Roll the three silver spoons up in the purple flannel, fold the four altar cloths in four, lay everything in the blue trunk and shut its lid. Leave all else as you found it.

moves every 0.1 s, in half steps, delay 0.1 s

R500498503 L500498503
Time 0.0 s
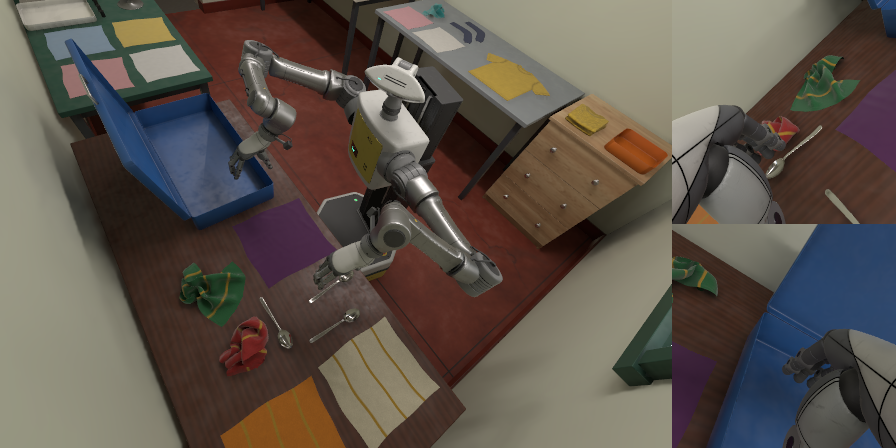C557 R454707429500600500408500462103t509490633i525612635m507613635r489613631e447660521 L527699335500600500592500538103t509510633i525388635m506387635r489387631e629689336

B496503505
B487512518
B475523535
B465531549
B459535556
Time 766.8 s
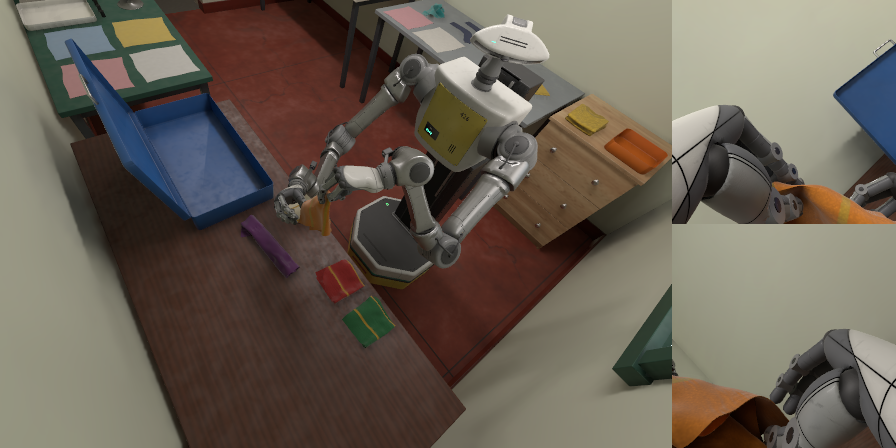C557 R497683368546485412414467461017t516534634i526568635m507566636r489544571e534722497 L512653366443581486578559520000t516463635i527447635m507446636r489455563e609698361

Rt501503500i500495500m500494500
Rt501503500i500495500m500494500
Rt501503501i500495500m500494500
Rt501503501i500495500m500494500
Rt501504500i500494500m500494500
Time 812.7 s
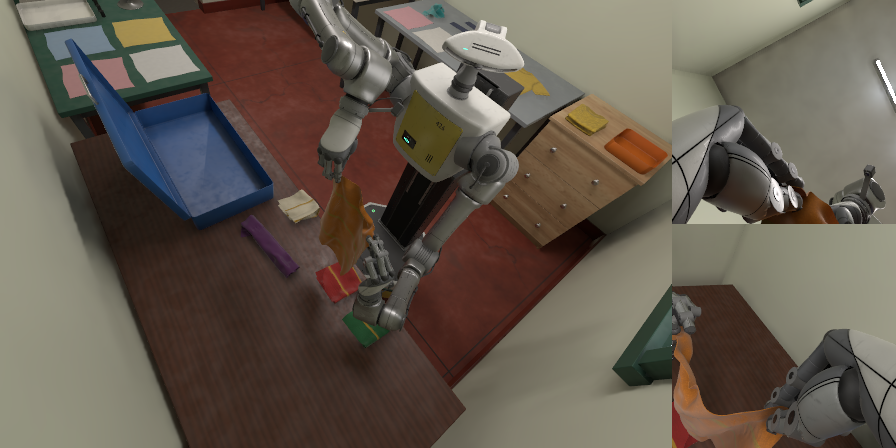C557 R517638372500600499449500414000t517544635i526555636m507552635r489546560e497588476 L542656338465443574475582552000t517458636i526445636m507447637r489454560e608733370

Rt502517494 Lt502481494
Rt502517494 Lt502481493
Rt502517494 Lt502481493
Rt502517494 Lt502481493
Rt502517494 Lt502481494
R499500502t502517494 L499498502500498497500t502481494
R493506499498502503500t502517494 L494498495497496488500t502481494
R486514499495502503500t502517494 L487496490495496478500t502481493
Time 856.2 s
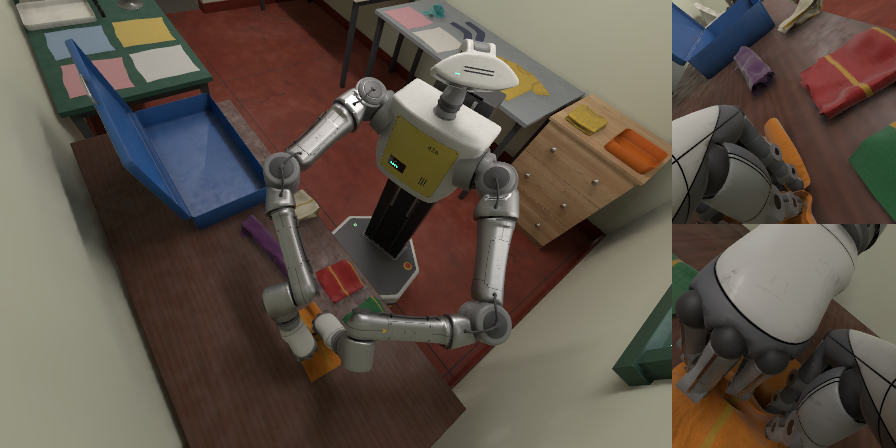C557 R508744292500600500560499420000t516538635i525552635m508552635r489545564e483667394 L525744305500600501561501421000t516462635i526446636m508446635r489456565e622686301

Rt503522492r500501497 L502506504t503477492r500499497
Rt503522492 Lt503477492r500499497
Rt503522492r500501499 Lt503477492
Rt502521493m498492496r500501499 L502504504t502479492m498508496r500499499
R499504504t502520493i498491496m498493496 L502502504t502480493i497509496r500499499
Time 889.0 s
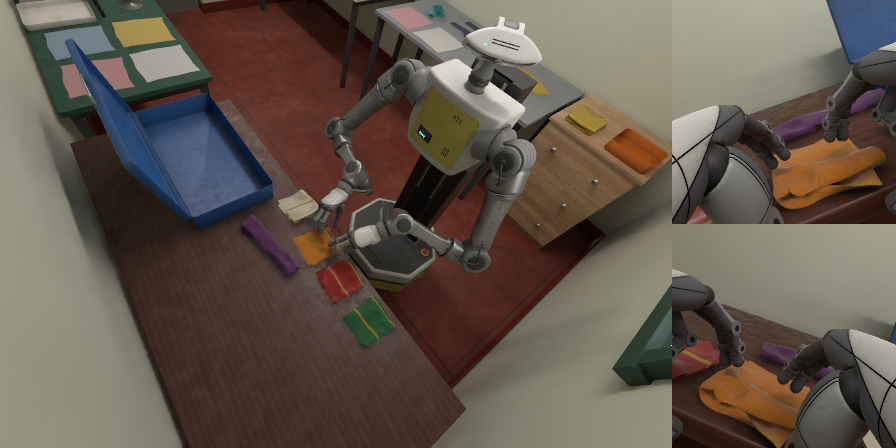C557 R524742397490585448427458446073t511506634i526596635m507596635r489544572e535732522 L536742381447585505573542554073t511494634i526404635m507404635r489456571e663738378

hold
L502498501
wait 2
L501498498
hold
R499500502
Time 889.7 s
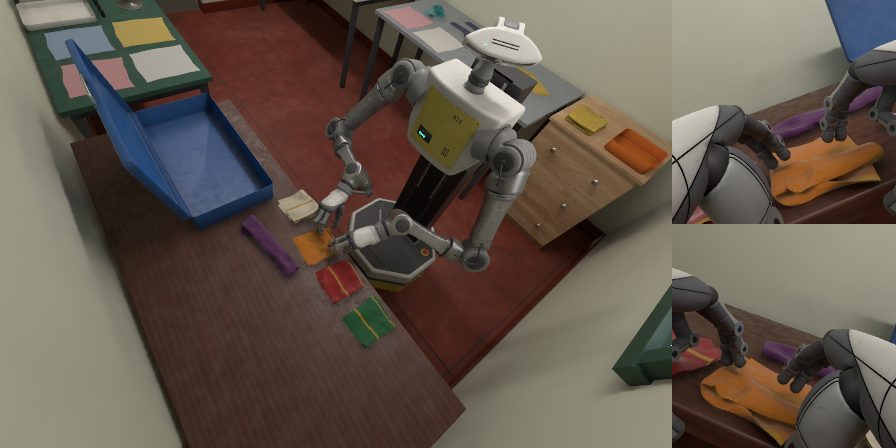C557 R524742397490585448427458446073t511506634i526596635m507596635r489544572e535732522 L536742381447585505573542554073t511494634i526404635m507404635r489456571e663738378

hold
R502498501
hold
R502500501 L502500501
R502504501 L502504501502500501500
R502508501 L502508501
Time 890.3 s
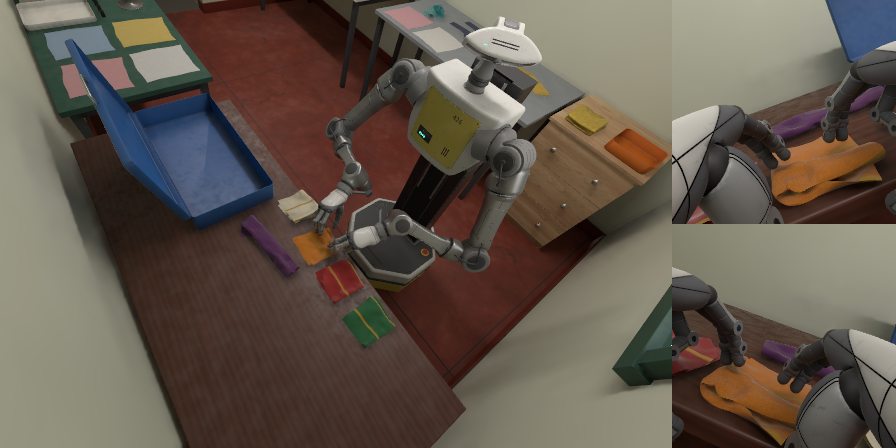C557 R524743397490585448427458446073t511506634i526596635m507596635r489544572e535732522 L536743381447585505573542554073t511494634i526404635m507404635r489456571e664738378

R502508501499500502500 L502508501
R502508501 L502508501
R502508501 L502508501
R502508501 L502508501
R500508500 L500508503
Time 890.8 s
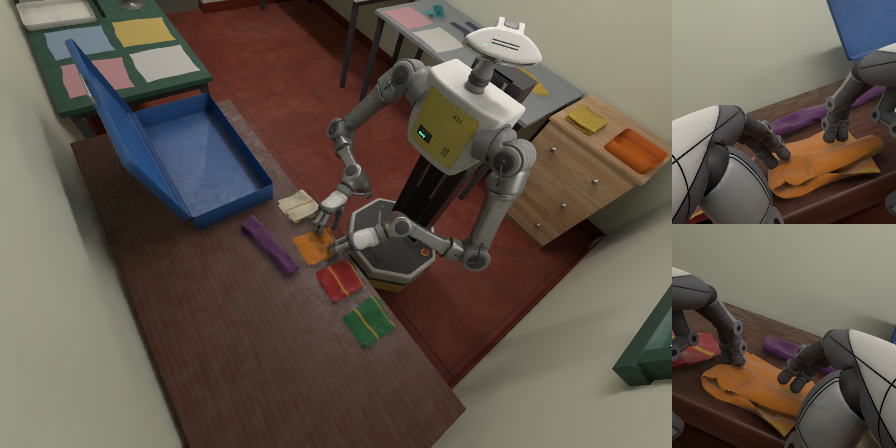C557 R524745397489585448427458446073t511506634i526596635m507596635r489544572e536733523 L536745381447585505573542554073t511494634i526404635m507404635r489456571e664739379

R500508500 L500508503
R502506501 L502508501
R502506501 L502506501
R502508501 L502506501
R502506501 L500506500
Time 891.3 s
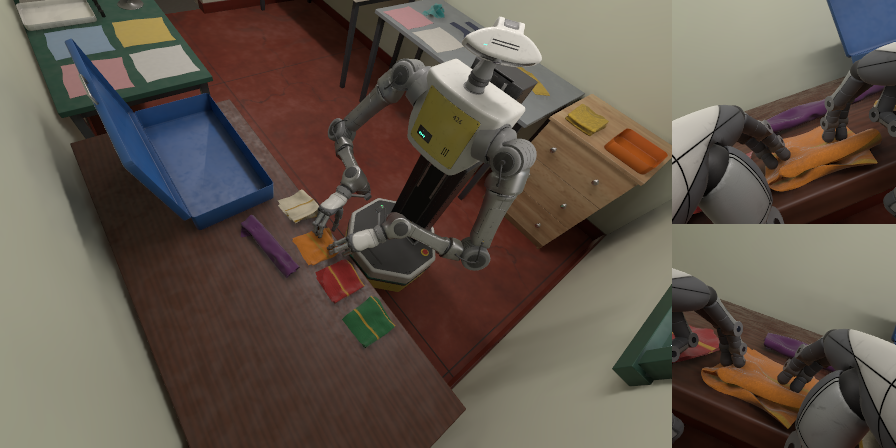C557 R524748397489585448427458446073t511506634i526596635m507596635r489544572e538734523 L536748381447585505573542554073t511494634i526404635m507404635r489456571e665739381

R502502501
L502500501
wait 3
R502500501 L500500503
R502500501498498499500
R502502501 L500500503i499500501
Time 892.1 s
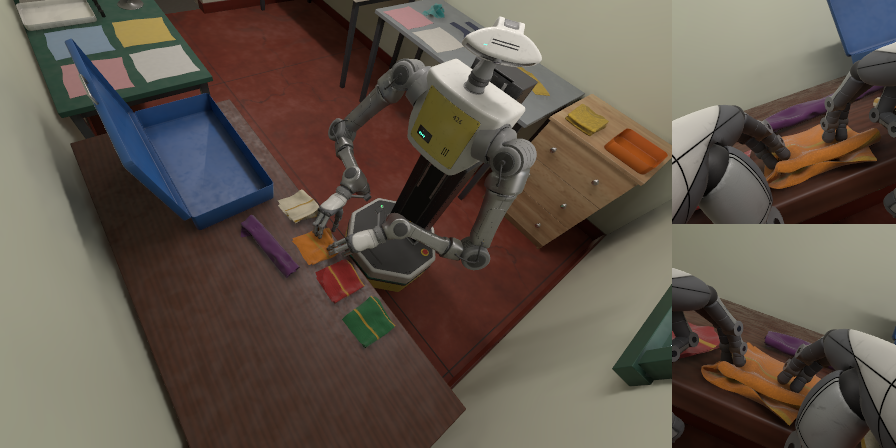C557 R524748397490585448427458446073t511506634i526596635m507596635r489544572e538734523 L535748381447584505573542554073t511494634i526404635m507404635r489456571e665740381

R500502503i500499500m499499500 L502502501i499501501
R505502504498500503500 L505502504499502502500t500499500m500501500
R508504506496500505500t500501500i500498500m500498500 L508502506496502505500i500501500m500502500
R511504509494500508500t500504500i500498500m500498500r500500499e516506512 L513504510494500508500i500498500m500501500e519504518
R514504511493500509500t500509500i499496500m500495500r500500497e520508516 L514504511494498511500t500495500i500500499m500503500r500500499
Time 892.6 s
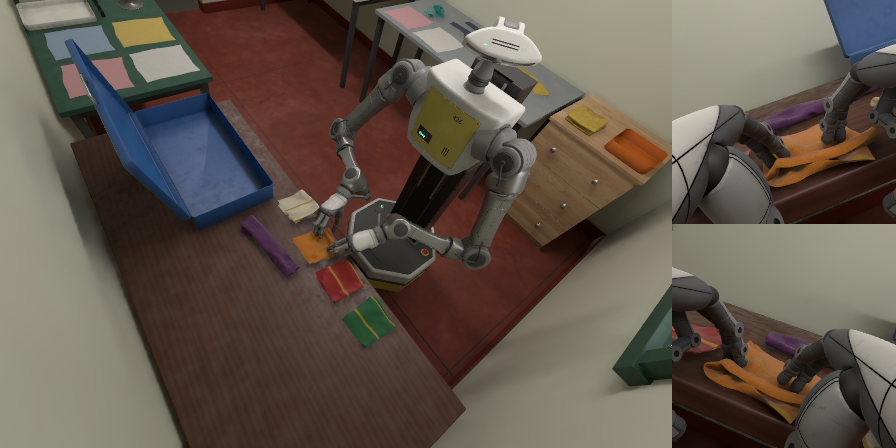C557 R525749398488583446429455447072t511507634i526594635m507597635r489544572e540735526 L536749382445583504572545553073t511493634i525404636m507404635r489456571e668740383

R516504512490502513500t500501500i500499500m500497500r500499500e526512518 L514504511493500512500t500499500i500499500m500502500r500501500
R516504512490500513500t500502500i500497500r500500501e529512518 L515504510490500513500t500498500i500503500m500504500
R513504510490500513500t500498500i500499500m500497500e526510515 L513504510490500513500i500501500m500501500
R511504506491500511500t500501500i500498500m500498500e524510511 L511504509492500514500t500495500i500503500m500502500r500500499
R509504505491500511500m500499500 L508502506492500514500t500500499i500500499r500499500
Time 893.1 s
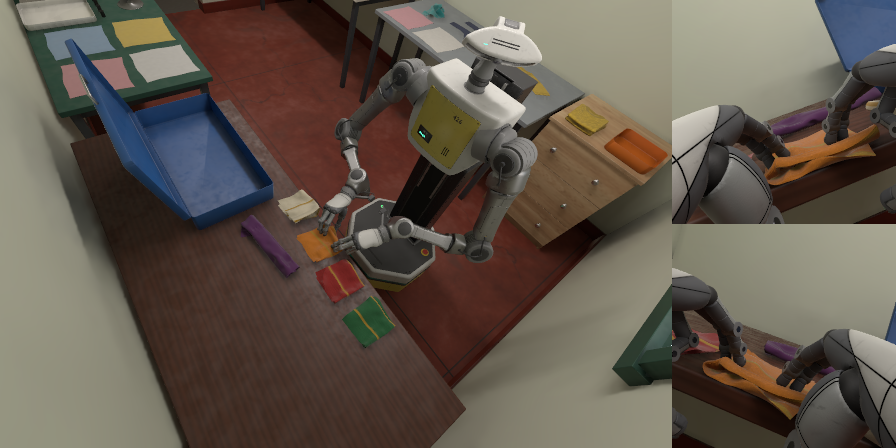C557 R527750400479577439434443451065t512511634i526591635m507593635r489543571e547738530 L539750384436577498566556549069t512491634i525404636m507407636r489457571e674743393

R506502505491500511500t500506500i500497500m500498500r500500499 L506504505491500511500t500498500i500503500m500504500
R505502507490500513500t500501500i500498500m500499500r500500499 L506502505491500511500t500499500i500505500r500500501
R506502505490500513500t500502500i500498500m500496500r500499500 L506502505490500513500t501497500i500506500m500504499
R506504505490500513500t500503500i500498500m500498500r500500501 L506502505492500514500i500505500m500503500
R505502504490500513500t500508500i500496500m500497500r500501498 L506504505492500514500t500498500i500501500
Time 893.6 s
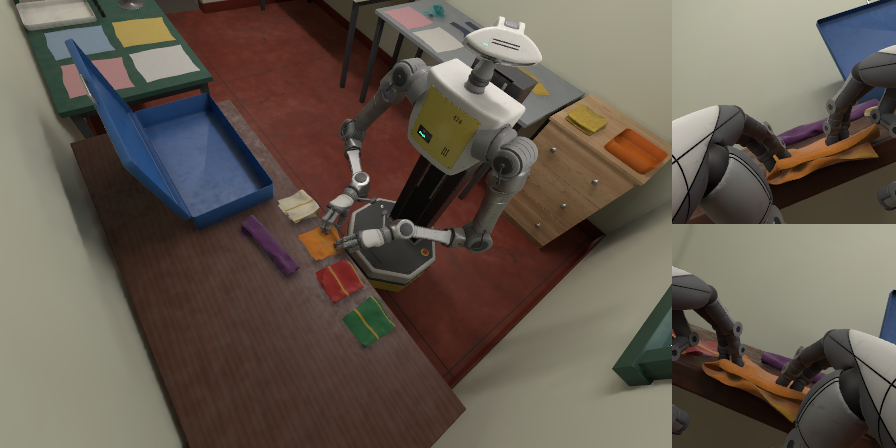C557 R529751401471569434441433456059t513514634i526588635m507590635r489543571e553740533 L540751385428569492560567544060t512487634i525410635m507411635r489457572e677746408

R505502504490500513500t500501500i500498500m500498500r500501500 L505500504492500514500t500493500i500503500m500504500r500500498
R506504502490500513500t500501500i500499500 L505502504490500513500t500498500i500503500m500503500r500500499
R504502501490500513500t500505499i500497500m500496500r500499500 L502502504490500513500t500499500i500502500m500501500
R503502502491498511500t500499500i500499500m500497500r500499501 L503506502490500513500t500495500i500504500m500504500r500500499
R500500503494498508500t500502500i500498500m500498500 L503504502t500499500i500502500m500501500r500500501e453486598
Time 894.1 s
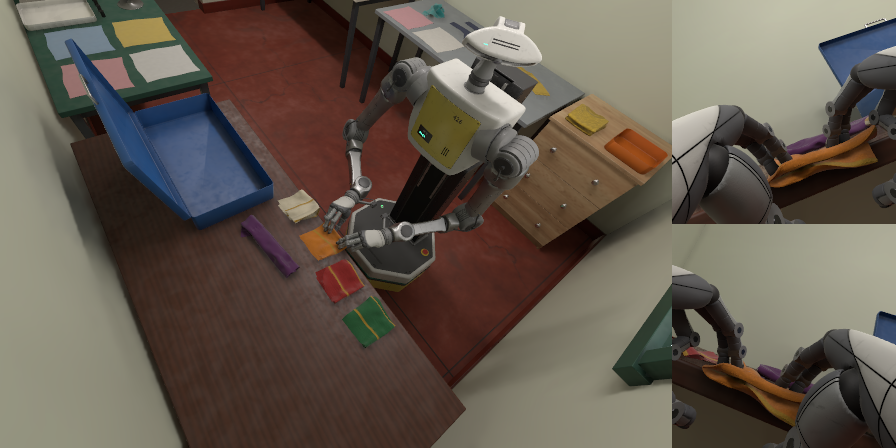C557 R529751401463559428449423463049t514520634i526584635m507586635r489543571e554740534 L541751386421560487551577538053t513483634i525413635m507415635r489457571e670746439

R502500501t499497500i500501500m500499500r500500501 Lt500496500i500502500m500503500r500500501e479492540
L503500500t500503500m500500499
hold
Rm500499500
Lt500501500
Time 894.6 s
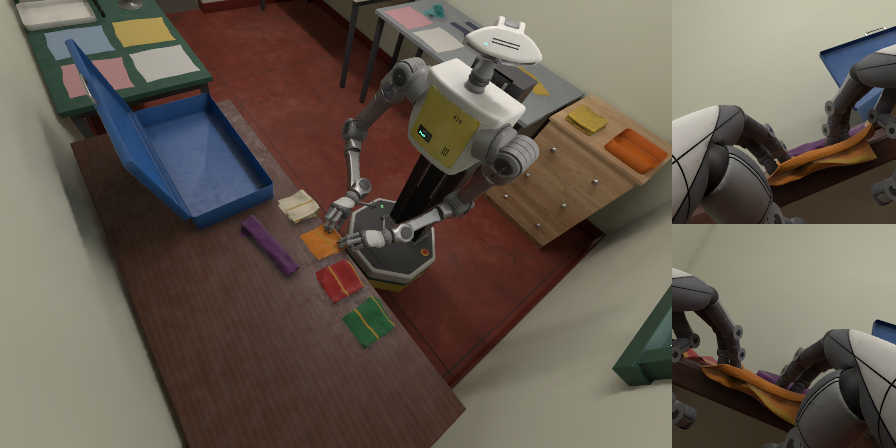C557 R529751402463557427451421464051t513517634i526585635m507586635r489543572e554740534 L541751386420558486550579537051t513483634i525415635m507415635r489457571e667745444

Rm500498500 Lm499501500
Lm499501501e505502491
L501498498e512504479
Le514506476
Rm499498500 Lm500501500e513504480
Le509502489
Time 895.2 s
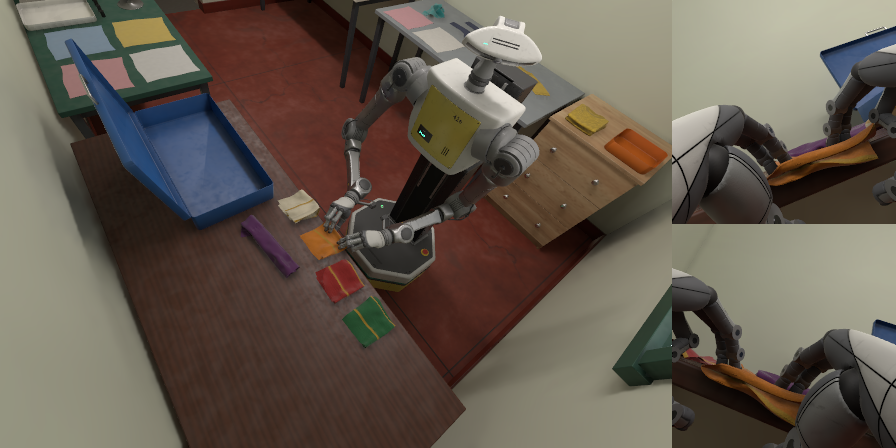C557 R529751402463557427451421464051t513517634i526585635m507585635r489543572e554740534 L541751386420558486550579537052t513483634i525415635m506415636r489457571e670746440

hold
hold
R500496500499502502500t500501500i500499500m500497500 L502496501498500503500t500499500i500501500m501503500e501500506
R500494500498502503500t501504500i500495500m500494500 L500496500496498505500t501495500i500505500m500506499e498498509
R500494500499500504500 L500494500496498505500
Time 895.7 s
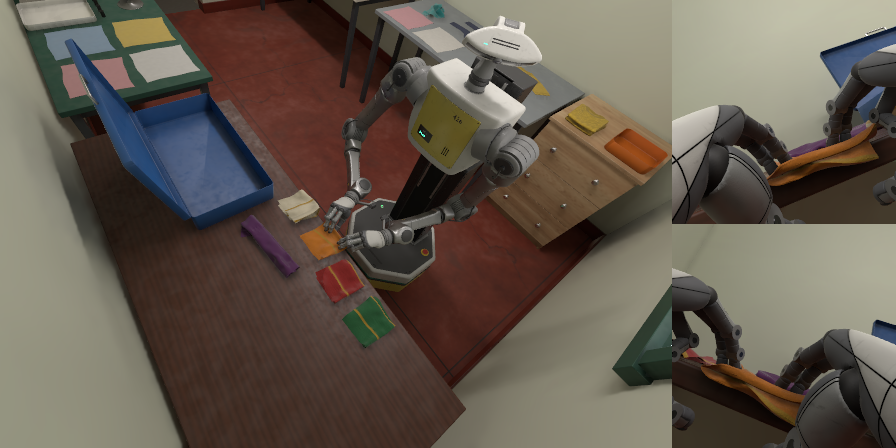C557 R529751402462556427451420464050t513518634i526584635m506584636r489543572e554740534 L541751386419556485549580536050t513483634i525416635m507416636r489457571e670746441

R501494498499500504500t501504500i500495500m500494499 L500494500498500503500t501496500i500505500m500505500
R501494498498500503500t501504500i500495500m500494499 L501494498498500503500t501496500i500505500m500504500
R501494498498500503500t501505500i500495500m500495500 L500494497498500503500i500505500m500504500
R500494500t500503500i500495500m500495500 L498494499t501497500i500505500m500505500
R498494499499500502500t501504500i500495500m500495500 L498492499499500502500t501497500i500505500m500505500
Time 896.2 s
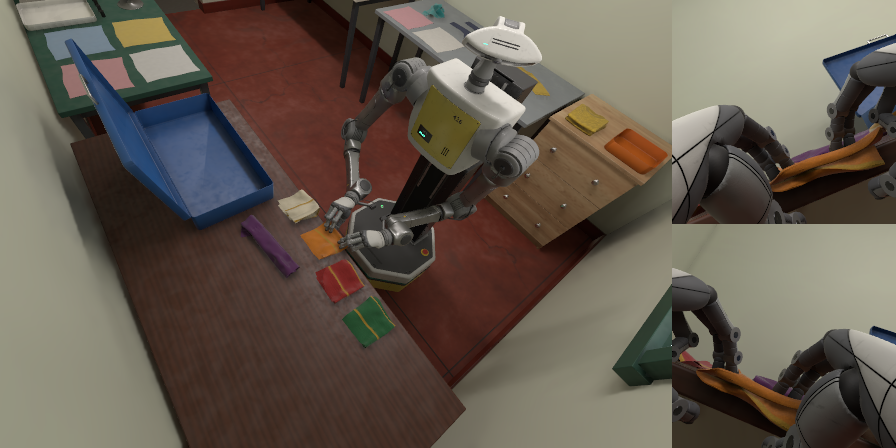C557 R529750401460554426454418466035t514525634i526575635m506576635r489543572e553740533 L540750385417553483546582534036t514476634i525424635m507424635r489457571e669745441

R498492499i500495500m500495500 L500492500t501497500i500505500m500505500
R498494499499500502500t501504500i500495500m500495500 L501494498499500502500t501495500i500505500m500505500
R500494500i500496500m500495500 L500494497i500505500m500505500
R500494500t501504500i500495500m500494499 L498494499t501496500i500505500m500505500
R500492497 L500492500t501497500i500504500m500504500
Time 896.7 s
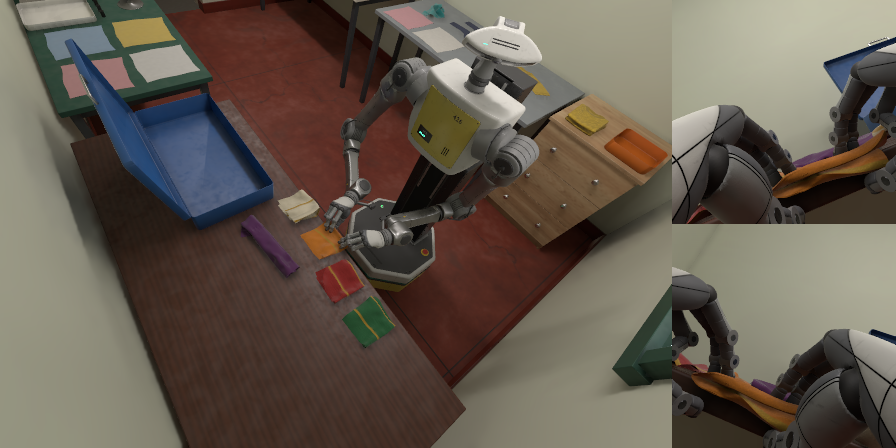C557 R528748401460553425455418466023t515529634i526568635m506570636r489543572e552740533 L540748385417553483545583534022t515470634i526432636m507432635r489457571e669746441

R500492497t501504501i500496500m500494500 L500492500t501497500i500504500m500505500
R501492498i500497500 L501494498t501497501i500503500
R502494501t501504500i500496500m500495500 L503494500t501495501i500504500m500504500
R502494501t501506500 L502492501t501496500
R502492501t501506500i500496500m500495500 L502492501t501494500i500504500m500504500
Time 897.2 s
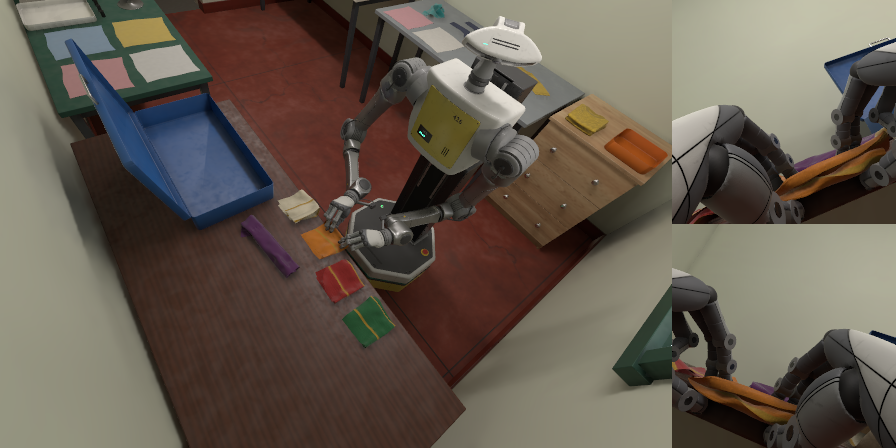C557 R528747401460553425455418466012t516534635i526562635m506563636r489543572e552740533 L540747385417553483545583534011t516465635i526437636m507438636r489457571e669746440

R500492500t501505500i500495500m500494500 L500492500t501494500i500506500m500505500
R501492498t501506500i500495500m500494500 L501494498i500506500m500505500
Rt500501500i500494500m500493499 Lt501494500i500507500m500506500
Ri500494499m500493499 Lt500499499i500507498m500506499
Rt501506498i499497499m500497498 L502498501t501496499i499504499m500502499
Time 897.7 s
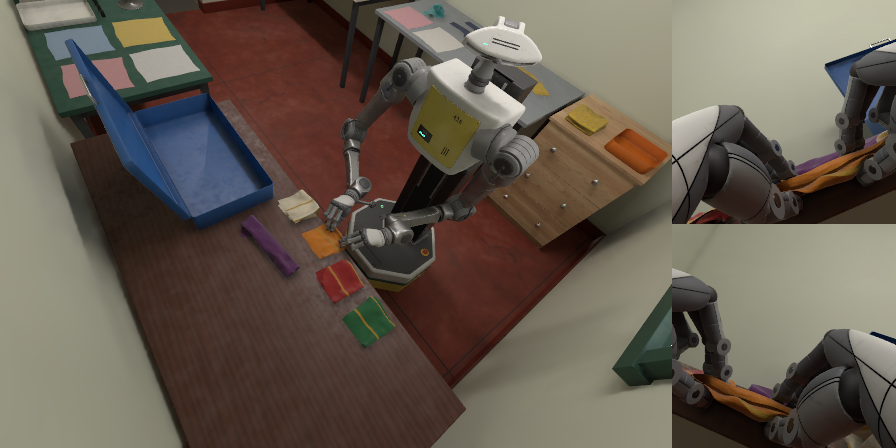C557 R528746400460553425454418466003t516537636i526556636m507557637r489543572e552740533 L540746384417553483545583534001t517461636i527444636m507443637r489457571e669746440

R502500501t502512497i499497498m500496497r500500498 Lt501489497i498504498m500505497r500500499
Rt502514497m499495497r500500497 Lt502484496i498504499m499505497r500500497
Rt501511497i499497499m499495498r500500497 Lt502484496i498506498m499506497
Rt501510497r500500497 Lt501488497i499506498m499505498r500500497
Rt501510497r500500497 Lt501490497i499506498r500500497
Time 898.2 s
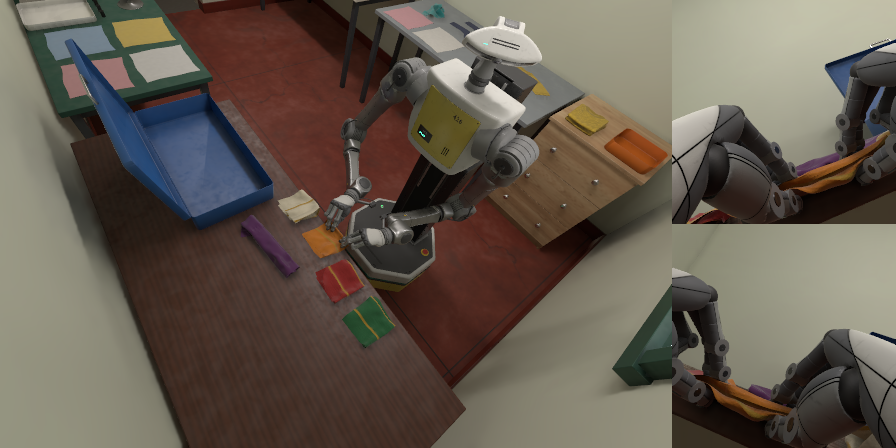C557 R528746401460553425455418466001t517539635i526556636m507558637r489543569e552740533 L540745385417553483545583534000t517460635i526444636m507444636r489457569e669746440

Rt501510497r500500497 Lr500500497
Rt501510497r500501497 Lt501489497r500499497
Rt501511497m500493497
Rt501511497r500501498 Lr500499498
Rt501511497r500501499 Lr500499499
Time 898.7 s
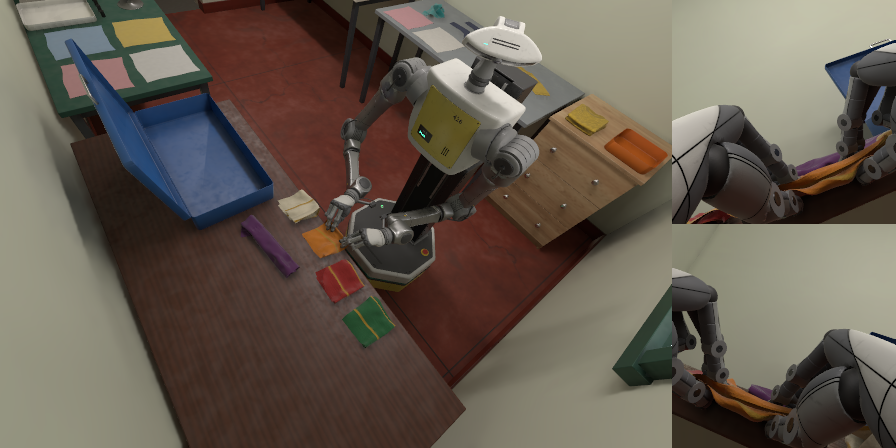C557 R528746401460553425455418466001t517539635i526556636m507558637r489545564e552740533 L540746385417553483545583534000t517461636i527446636m507444636r489455563e669746440

Rt501511497
Rt501511497
Rt501511497r500500501
Rt501511497
R500496500t501511497 L500496500
R500494500t501511497 L503492500
R501492498t501511497 L503490500
R501488498t501512497 L502490501
R500486500t501512497i499495498 L500488500500498500500
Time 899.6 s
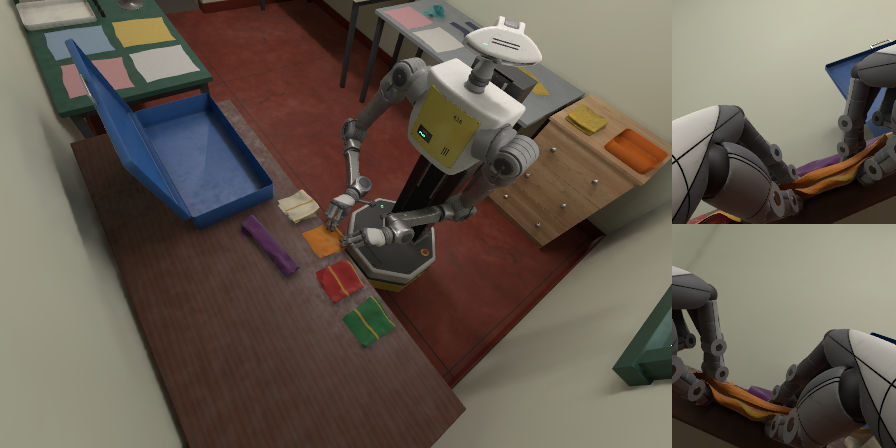C557 R528744400460553425455418466001t517539635i526556636m507556636r489545564e553740533 L540744385417553483545583534000t517461636i527446636m507444636r489455563e669746439

R500486500 L502486501t502488497
R500486500t501512496 L502486501i498505498
R501484498500500500500t502512496 L503484500501500498500m500506497
R501482498501500498500t502513496m499494497 L500482497t502487496r500500499
R498480499502500497500t501510498i498496499m499495498r500500499 L497480498502500497500t502487496i498505498
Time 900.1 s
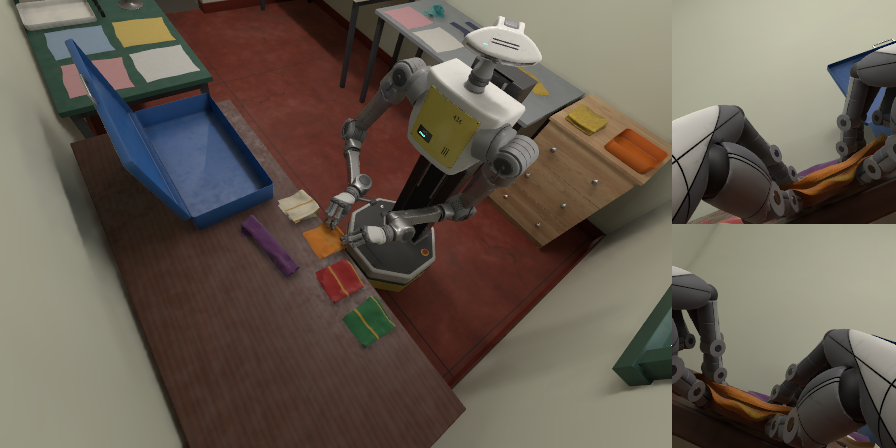C557 R528741400460554426454418466001t517539635i526556636m507556636r489545564e553740533 L540741384417554483546582535000t517461636i526447635m507444636r489455563e669746438

R495476496502500497500 L495478496502500497500t502486496
R492476494504502495500t501510497 L494476495504500495500t502486496r500499499
R491474493504502495500t501511496i499494498 L493474492504500495500t502486496
R491472493504500495500t501511497m500495497 L492472491505500494500t502485496i499505498m499507497r500499499e494506452
R491472493505500494500 L489472491505500494500t502485496
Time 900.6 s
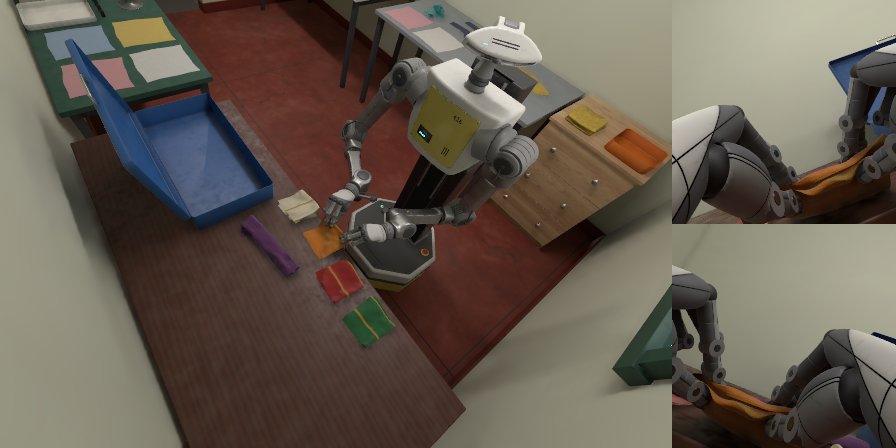C557 R525735399462558428450421463001t516539635i526555636m507556636r489545563e552740530 L537735383420558485549579537000t516461636i526447635m507444636r489454562e668747430

R489472491505500494500 L489472491505500494500t502484495i498506498r500500499
R489472491505500494500 L489472491504500495500t502483495m499508496
R489474491505500494500 L489472491504500495500t502483495
R487476490505500494500 L487474490505500494500t502483495i498508497
R486474489505500494500 L486476489506500492500t502483495e480500438
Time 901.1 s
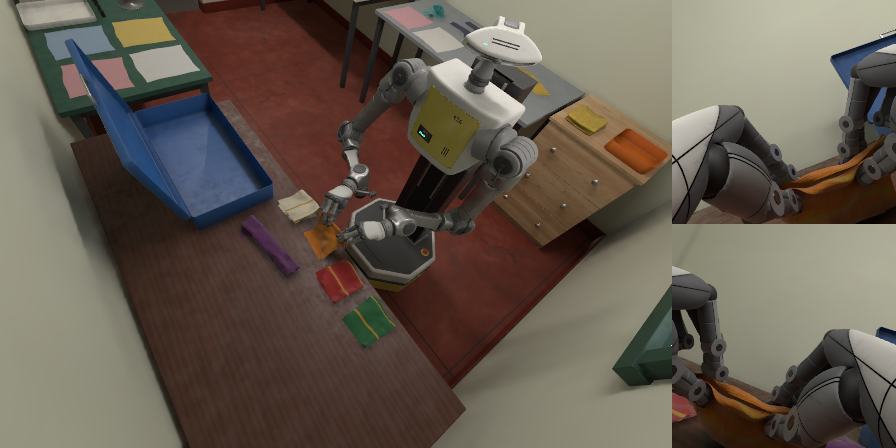C557 R522729396466563430446426460001t516539636i526555636m507556636r489545563e547738526 L534728380423563487554574541000t517460636i526446636m507445637r489454561e663748420

R483474486505502494500 L483476486506500492500t502483495e479496423
R481476485505502494500 L481476485503500492500t502482494m499508496e477492416
R480476484506500492500 L480474484505500494500t502481494m499509496e473488418
R478474485506500492500 L478474483506500492500t502481494i496509497e468486431
R478474485506500492500 L478474483506502492500t502481494e462486445
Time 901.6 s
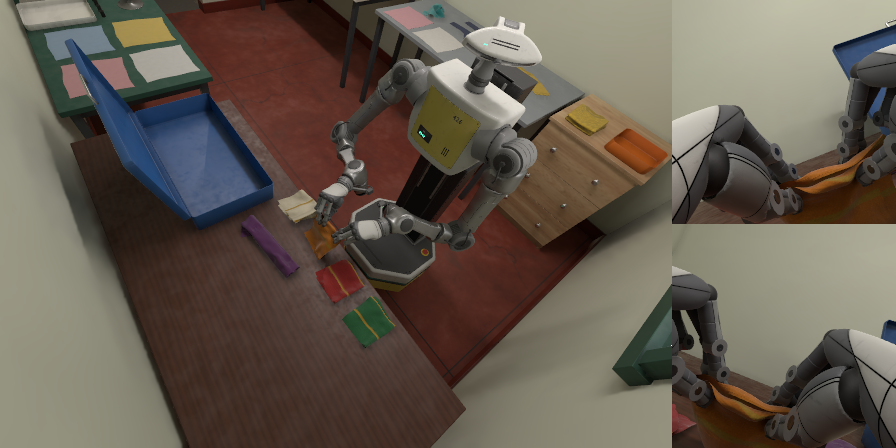C557 R517723392471569434441433456001t516539636i526555636m507556636r489545563e538735519 L529723376428569491559568544000t517460636i527445636m506445637r489454561e657746400

R480474484505500494500 L480474484506500492500t502481493m500509495e460488453
R481472485505500494500 L481472485506500492500t502481493e461488459
R481470485505500494500 L483470486503500492500t502481493e460484463
R481468488505500494500 L484468488502500494500t502480494e463484466
R485466490504500495500 L486466489504500495500t502480494
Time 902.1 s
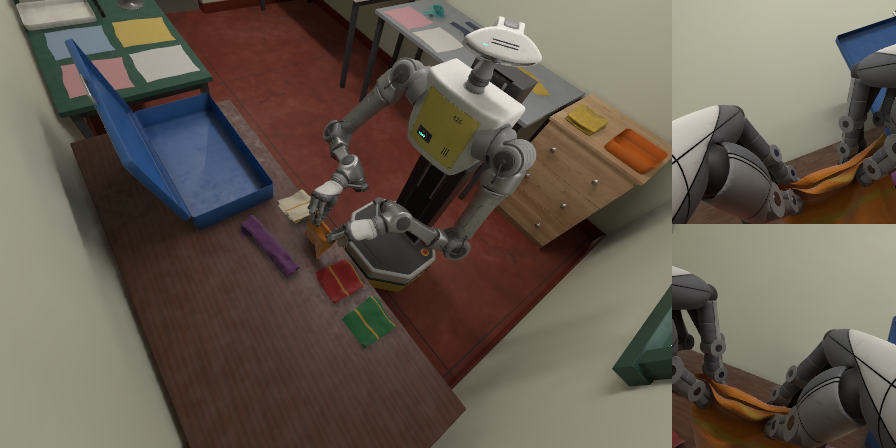C557 R511716388475574437437439453001t516539636i526555636m507556636r489545563e530729513 L523716372433574494563562547000t517461636i525446636m508446636r489454561e647742390

R486462492504502495500 L486462489504500495500t502480494
R487460490504502495500 L486460489504500495500t502480494
R487460490504500495500e467472474 L487458490504500495500t502480494
R487458490502500497500e466470476 L487458490t502480494
R486454492502500497500 L489456491502500497500t502480494i498509497
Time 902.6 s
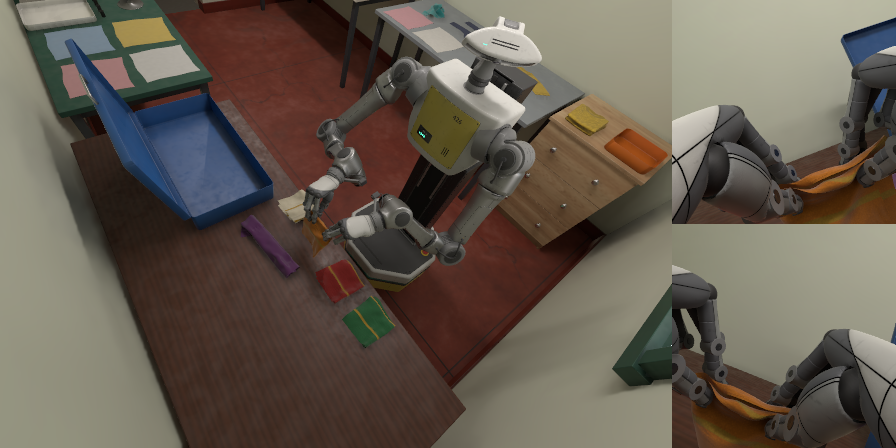C557 R507707385478577439434443451001t516539636i526555636m507556636r489545563e522723506 L519707369435576497565558549000t517460636i526446636m508445636r489454561e637738382

R488452493502500497500 L489452491504500495500t502480494
R491450493502500497500 L491450493t502480493
R491450493502500497500 L491448493502500497500t502480493
R491448493502500497500 L492448494t502480493
R492450494 L492450494501500498500t502480493
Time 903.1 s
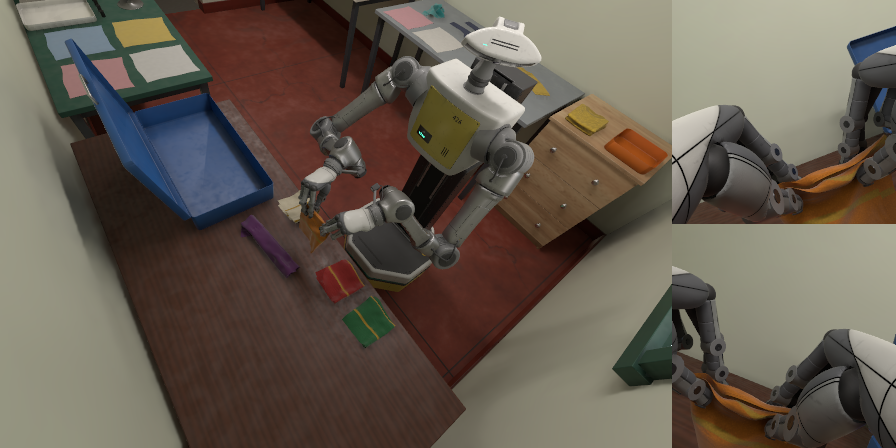C557 R504695383481579441432446450001t516539636i526555636m507556636r489545563e516716499 L516694367438578499567554550000t517460636i527446636m508445636r489454561e627731375

R497466498e483476486 L495468496t502480494
R502486501500500500500 L500486500t502480494
Lt502480494
R502498501 Lt502480493
Lt502480493
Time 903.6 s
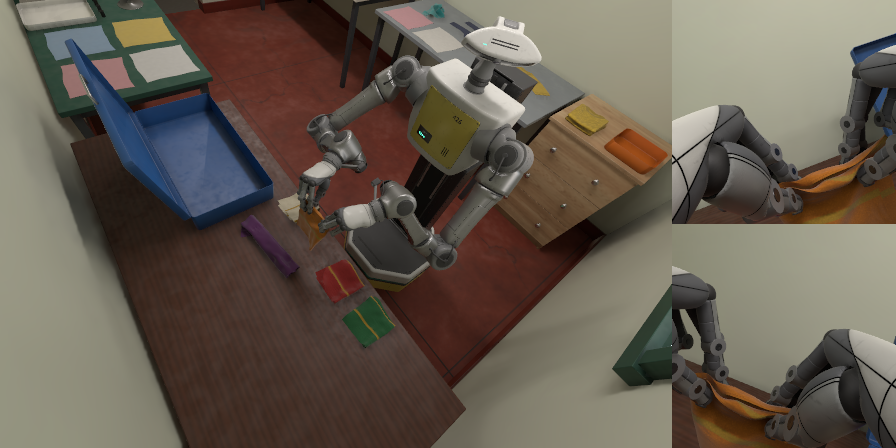C557 R504690383481579441432447450001t516539636i526555636m507556636r489545563e514713497 L516690367438579499567554550000t517460636i527446636m508445636r489454561e624729374

Lt502480493
Lt502480493
Lt502480493
Lt502480493
Lt502480494
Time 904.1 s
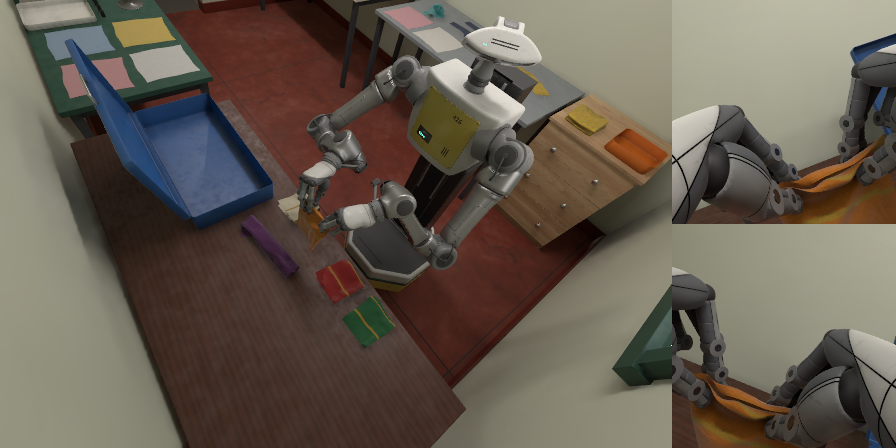C557 R504690383481579441432447450001t516539636i526555636m507556636r489545563e514712497 L516690367438579499567554550000t517460636i527446636m508445636r489454561e624729374

Lt502480494
Lt502480494 B501496500
Lt502480493 B502489499
Lt502480493 B503481499
Lt502480493 B504473499
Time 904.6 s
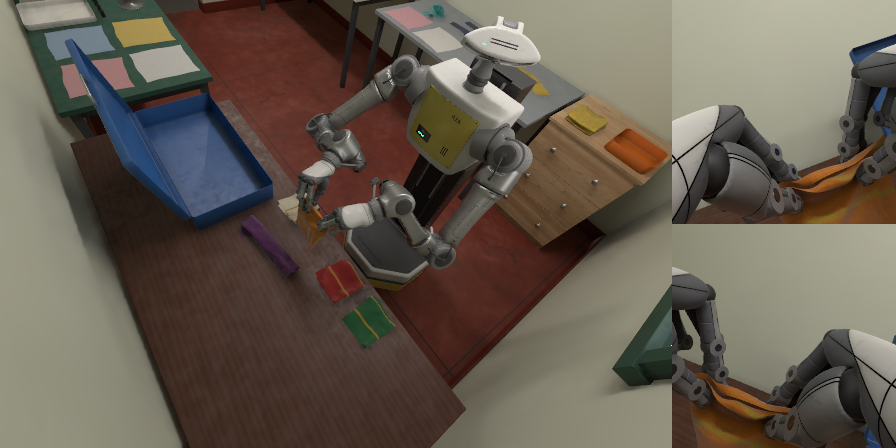C557 R501690385481579442432447450001t516539636i526555636m507556636r489545563e511713500 L513690369438578499567554550000t517460636i527446636m508445636r489454561e621729376

Lt502480493 B505466498
Lt502480493 B506459498
Lt502480493 B507453497
Lt502480494 B507447497
Lt502480494 B508442497
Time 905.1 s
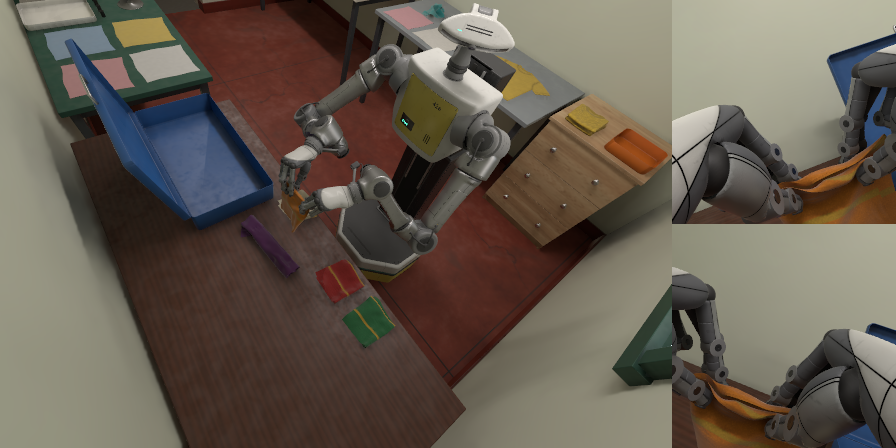C557 R484690402480579442431447451001t516539636i526555636m507556636r489545563e495713517 L496690386438578500568554550000t517460636i527446636m508445636r489454561e604729392

Lt502480494 B509437497
Lt502480493 B510434496
Lt502480493 B510431496
Lt502480493 B511428496
Lt502480493 B511427496
